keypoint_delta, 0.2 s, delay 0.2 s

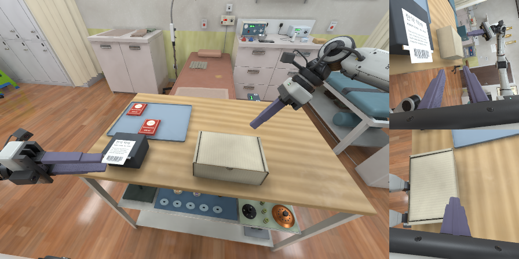R 207 325 375, -52 85 0, 36 22 91, 0. L -259 334 224, 96 22 17, 24 -97 -6, 40. Base. Head 11 43. Camera 1269, 0 68 73, 100 0 0

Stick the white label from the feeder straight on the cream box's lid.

R481493479518511508513506511 L435513479486482548502483521 B500500500 E499500
